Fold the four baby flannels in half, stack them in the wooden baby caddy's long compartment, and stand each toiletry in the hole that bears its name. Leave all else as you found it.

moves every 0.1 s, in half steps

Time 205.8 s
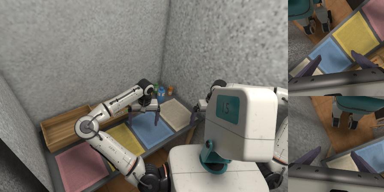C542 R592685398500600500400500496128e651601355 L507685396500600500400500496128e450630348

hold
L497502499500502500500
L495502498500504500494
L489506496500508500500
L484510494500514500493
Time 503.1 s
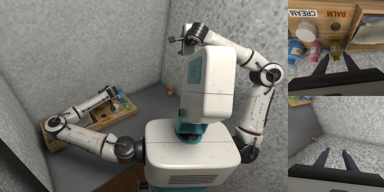C542 R552595456501558582500418558056e618584378 L431690449451571551428500430058e413647360

L510458489
L513458486497502497500
L518458481497506497503
L529462481496510495500
L542468486493514494500
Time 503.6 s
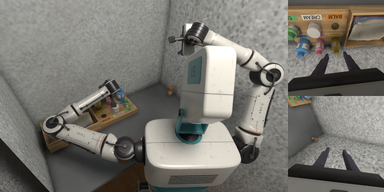C542 R552595456501558582500418558056e618584378 L437679445456574551424500435061e413645360

L557480495491520495500
L570492505491526495500e510484522
L579498512493530494500e510482522
L586500513493532494500
L589500514494534496500
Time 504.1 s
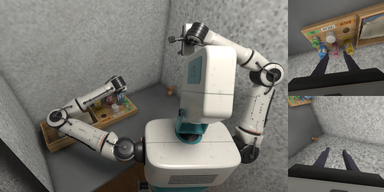C542 R552595456501558582500418558056e618584378 L457677447473579555410500457061e416641366

L590500516494534496500
L591500519494534496500
L590500522495534498503
L590504526496534500500e529490546
L590504533497534499500e533488547
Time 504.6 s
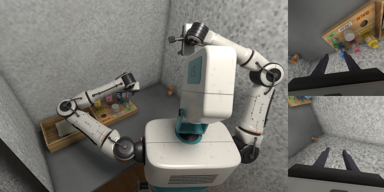C542 R552595456501558582500418558056e618584378 L483677453493582556401499488064e422638378

L589504540497532499500e537490550
L588506542497532499500e542494552
L589508544497532499500
L588508547497532499500
L586508548498532501500
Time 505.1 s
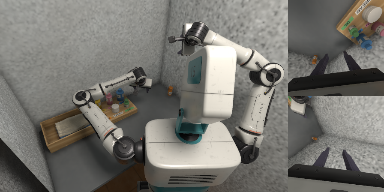C542 R552595456501558582500418558056e618584378 L507679465510584553402500519064e435637392

L582508548498530501500
L579510546499528498500
L577508547499526498500e553502536
L574510546500526500500e556502534
L571510543502524499500e555506531
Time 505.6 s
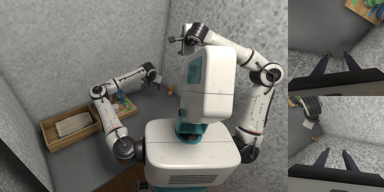C542 R552595456501558582500418558056e618584378 L527681477522585547409500542064e451638404

L568512540502522499500
L563512540502520499500
L562514538502518499500
L558514538500518500500
L555516537500518500500
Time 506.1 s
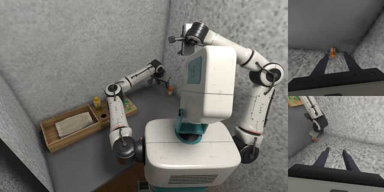C542 R552595456501558582500418558056e618584378 L546686489531586541420500560064e468641411

L553518536502516499500
L547518534502514499500
L540516531502510499500
L530512524502508499500
L520508515
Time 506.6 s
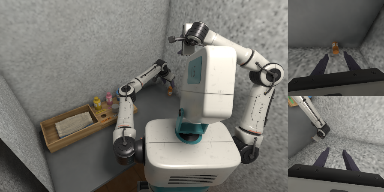C542 R553595456501558582500418558056e618584378 L557690496536585538427501569064e484645414

L508504508
hold
hold
L500502500
hold
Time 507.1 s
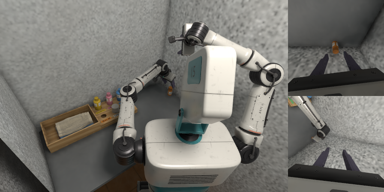C542 R552595456501558582500418558056e618584378 L558690497536585538427500569064e486645414

L500500500
L500500500
L501502502
L501506502
L503508501500502500500
L503510503
L503510503
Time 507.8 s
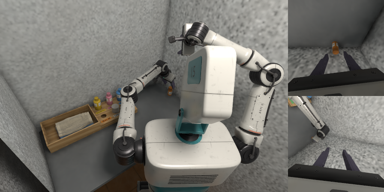C542 R552595456501558582500418558056e618584378 L558692498537585538428500569064e487646414

L503510503
L502510504
L502510504
L503510503
L503510503
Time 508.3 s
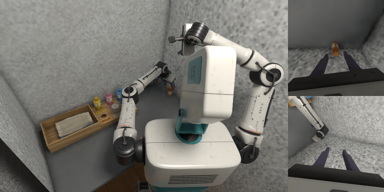C542 R552595456501558582500418558056e618584378 L559695498537585538428500569064e488647414

L502512504
L502512504
L503510503
L503508503
L503510503
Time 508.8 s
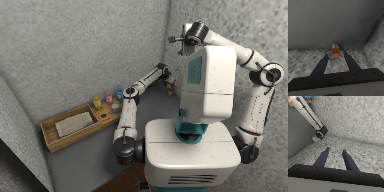C542 R552595456501558582500418558056e618584378 L560698499537585538428500569064e490649414

L503510503502500499500
L504510505
L502510504
L503510503
L502510504
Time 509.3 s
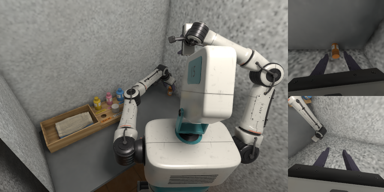C542 R552595456501558582500418558056e618584378 L561701500537585538428500569064e491650414

L503510503
L504510505
L504510505500500500497
L503510503
L503510503
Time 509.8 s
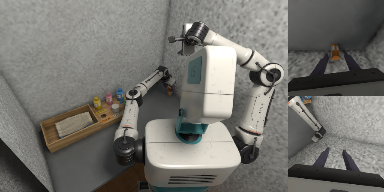C542 R553595456501558582500418558056e618584378 L562703501537585538428500569064e493652414

L504510505
L504508505
L503506503
L501504502
hold
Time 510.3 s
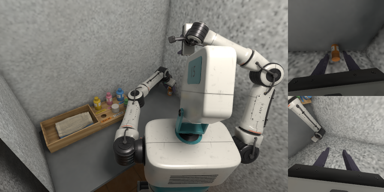C542 R553595456501558582500418558056e618584378 L562705502537585538428500569061e496653414

L500502500
hold
L500500500
L500498500500500500497
hold
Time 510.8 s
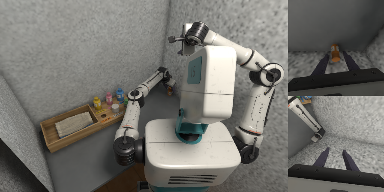C542 R552595456501558582500418558056e618584378 L562706502537585538428500569061e496653414

L500500500
L500500500500500500497
hold
L500500500500500500497
hold
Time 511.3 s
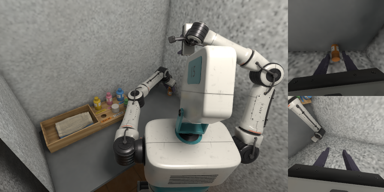C542 R552595456501558582500418558056e618584378 L562706502537585538428500569052e496653414

L500500500500500500497
hold
L500500500500500500497
hold
L500500500500500500497
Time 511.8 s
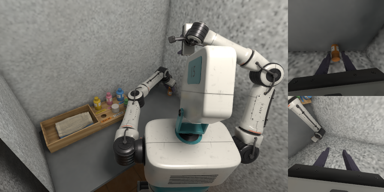C542 R552595456501558582500418558056e618584378 L562706502537585538428500569043e496653414

hold
L500500500500500500497
hold
L500500500500500500497
hold
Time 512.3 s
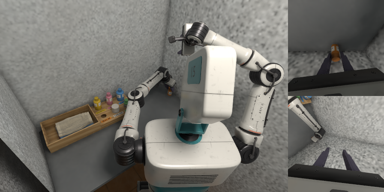C542 R552595456501558582500418558056e618584378 L562706502537585538428500569037e496653414

L500500500500500500497
hold
L500500500500500500497
hold
L500500500500500500497
hold
L500500500500500500497
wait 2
L500496500
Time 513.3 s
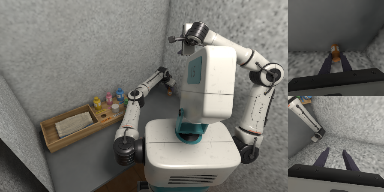C542 R552595456501558582500418558056e618584378 L563706502537585538428500569032e496653414

L500492500
L497484499
Re500500500 L496476495e494480501
L492466492
L488462488501498502500
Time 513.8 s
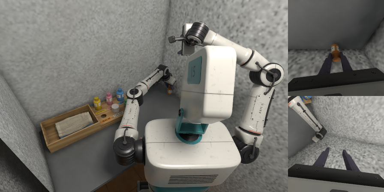C542 R553595456501558582500418558056e618584378 L562700501537585538428500569032e494649414

L477464477498492501500
L464468468500488500500
L455472461500484500500
L450476456500480500500
L448480451498478501500
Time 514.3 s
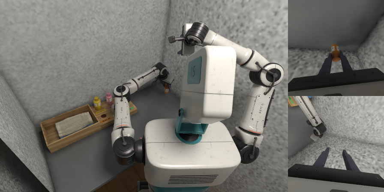C542 R552595456501558582500418558056e618584378 L551692492531585543419499559032e475644413

L445482450498478501500e431478482
L441486449497476499500e435480480
L440490447497474499500e438482477
L439492446498474501500
L440492443500474500500
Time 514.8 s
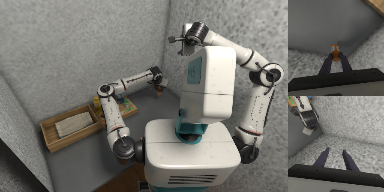C542 R552595456501558582500418558056e618584378 L535688478520585549408500538032e457639407

L440494441500472500500
L438494442498472501500
L437494440498470501500
L436496438498470501500
L436496438498468501500e464484472
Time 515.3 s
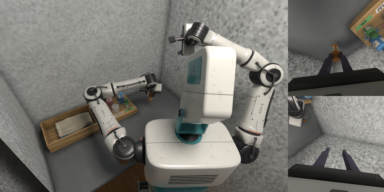C542 R552595456501558582500418558056e618584378 L520687463508584553401500515032e444637400

L434494439498468501500
L433496440498468501500
L431496441498468501500
L430496445498468501500
L431498447498468501500
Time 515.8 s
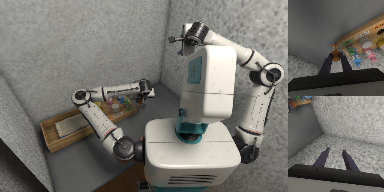C542 R552595456501558582500418558056e618584378 L499685445490584553402500482032e433635391

L431498451498470501500
L429496457498472501500e470494461
L428498464498472501500
L427500473498472501500
L427500482498476501500
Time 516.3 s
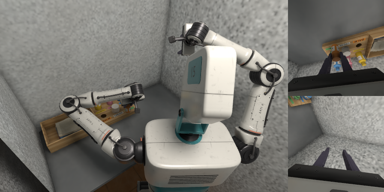C542 R552595456501558582500418558056e618584378 L480685434477585548410500456032e424636380

L426500486498478501500
L428504490498480501500
L430506493500482500500
L431506493500484500500
L436506493501484502500
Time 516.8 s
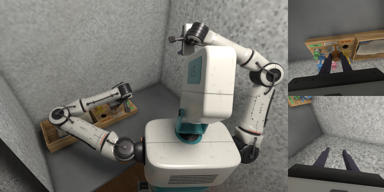C542 R552595456501558582500418558056e618584378 L460686431469585542420500440032e416641367

L439508494501486502500
L443510494500488500500
L450512495500490500500
L459514500500490500500
L468518507
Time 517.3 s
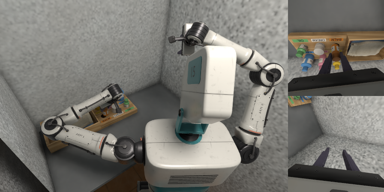C542 R552595456501558582500418558056e618584378 L445689430464585538427500431032e412645357

L478520510501496502500
L488518512
L492514512
L495512509
L498506505
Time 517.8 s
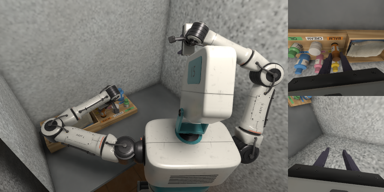C542 R552595456501558582500418558056e618584378 L441694433463585538429500430032e412646357

L502502504
hold
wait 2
L500500500
L499504498
L499506498
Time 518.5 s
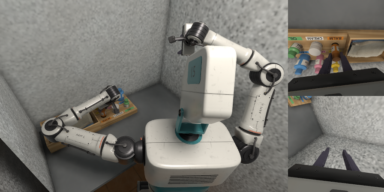C542 R552595456501558582500418558056e618584378 L441694433463585538428500430032e412647357

L500506500
L500506500
L500506500
L500506500
L500506500
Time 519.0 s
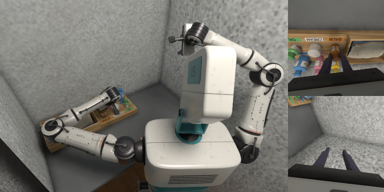C542 R552595456501558582500418558056e618584378 L441696433463585538428500430032e412647357

L502506499
L502506499
L500506500
L500508500
L500512500e502492499
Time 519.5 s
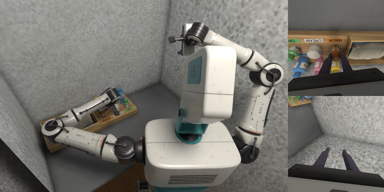C542 R552595456501558582500418558056e618584378 L441698433463585538428500430032e412647356

L500512500500500500497e499496498
L500508500
L500512500
L500512500
L500510500
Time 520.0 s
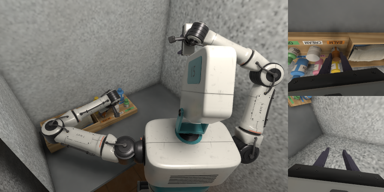C542 R552595456501558582500418558056e618584378 L441701433463585538428500430032e412647356

L500508500
L500506500
L500504500
L500504500
L500504500
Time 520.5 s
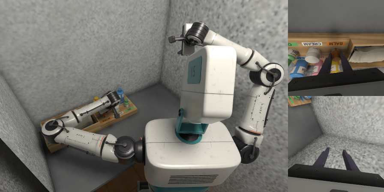C542 R552595456501558582500418558056e618584378 L441703433463585538428500430032e412648356

L500504500
hold
L500506500
L500508500
L500500500
hold
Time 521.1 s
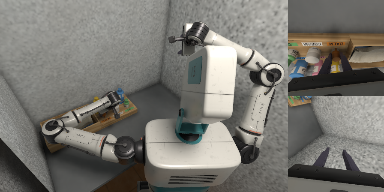C542 R553595456501558582500418558056e618584378 L441703433463585538428500430032e412648356

hold
hold
hold
hold
L500500500500500500518
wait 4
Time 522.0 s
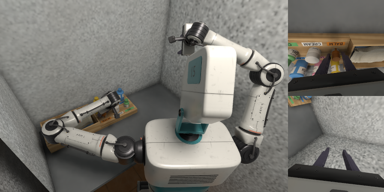C542 R552595456501558582500418558056e618584378 L441703433463585538428500430050e412648356

hold
hold
L501498497
L503496497
L504490494
L507484491
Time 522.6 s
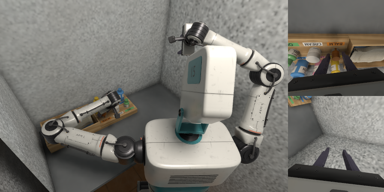C542 R552595456501558582500418558056e618584378 L442702432463585538428500430050e412648356

L506478489
L508472488
L509470490
L510468493
L509462496
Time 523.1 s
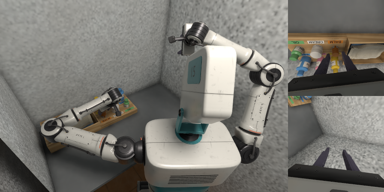C542 R552595456501558582500418558056e618584378 L444695430463585538428500430050e412646356

L510460498498500501506
L510456502497502499500
L511452506499504498515
L510448509499506498500
L510448509497506499509
